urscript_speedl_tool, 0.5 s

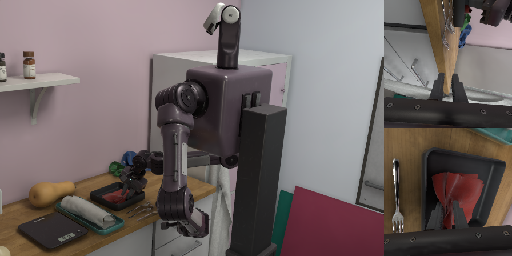R -238 790 1664, -35 89 29, -83 -44 36, 17. L -9 795 1541, -25 21 94, -5 -98 20, 14. Base. Camera 1708, 2 27 96, 100 -6 0

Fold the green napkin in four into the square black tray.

speedl(in_tool([-0.001, 0.006, -0.012, 0.00, 0.00, 0.00]), a=5) # right
rq_move(215) # right
speedl(in_tool([0.000, 0.000, 0.000, 0.00, 0.00, 0.00]), a=5) # left
rq_move(223) # left
set_base([0.000, 0.000, 0.000])
